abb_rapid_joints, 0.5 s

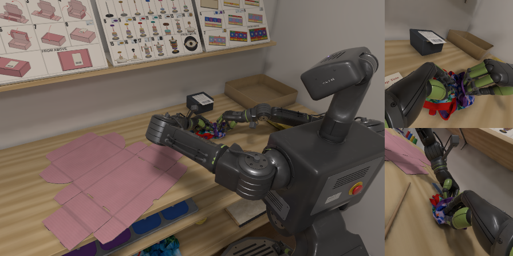R joints 56 33 -65 106 41 -44 26, 532 7 786, 29 29 -91, 64 65 41, 4, tips 12 38 124, 21 57 125, 4 57 125, -12 57 122, -17 31 95. L joints 92 31 -123 70 11 30 143, 577 42 777, -31 -76 -57, -93 38 0, 0, tips 16 -41 123, 24 -52 126, 6 -49 123, -9 -37 59, -21 -38 54. Torso joints 264. Base. Camera -291 546 1466, 75 -34 -57, -40 -91 2
T_ROB_R: MoveAbsJ [55.9,33.4,-64.9,105.6,40.7,-43.7,26.0], vmax, fine, tool0;
T_ROB_R: g_MoveTo 4.1;
T_ROB_R: Set_thumb [12.4,38.1,123.8];
T_ROB_R: Set_index [20.7,57.5,125.5];
T_ROB_R: Set_middle [3.6,56.8,125.2];
T_ROB_R: Set_ring [-12.2,57.2,121.8];
T_ROB_R: Set_little [-16.7,31.4,95.0];
T_ROB_L: MoveAbsJ [91.7,31.1,-123.5,70.2,10.7,30.5,143.3], vmax, fine, tool0;
T_ROB_L: g_MoveTo 0.0;
T_ROB_L: Set_thumb [15.7,-41.5,123.4];
T_ROB_L: Set_index [24.2,-51.6,125.5];
T_ROB_L: Set_middle [5.6,-48.6,123.1];
T_ROB_L: Set_ring [-9.4,-37.5,58.5];
T_ROB_L: Set_little [-20.5,-38.2,54.3];
Set_torso [263.5];
Set_base [0.0,0.0,0.0];

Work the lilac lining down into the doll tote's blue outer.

T_ROB_R: MoveAbsJ [55.4,32.6,-65.1,104.8,39.9,-43.3,26.1], vmax, fine, tool0;
T_ROB_R: Set_thumb [12.5,37.9,123.9];
T_ROB_R: Set_index [21.2,56.9,125.6];
T_ROB_R: Set_middle [2.8,56.2,125.7];
T_ROB_R: Set_ring [-12.1,57.3,121.8];
T_ROB_R: Set_little [-15.9,28.9,89.4];
T_ROB_L: MoveAbsJ [91.8,31.0,-123.5,70.0,10.7,30.7,143.4], vmax, fine, tool0;
T_ROB_L: g_MoveTo 0.3;
T_ROB_L: Set_thumb [21.2,-80.8,99.0];
T_ROB_L: Set_index [17.5,-29.5,113.6];
T_ROB_L: Set_middle [4.4,-32.1,112.5];
T_ROB_L: Set_ring [-9.8,-37.7,58.4];
T_ROB_L: Set_little [-19.6,-38.2,54.1];
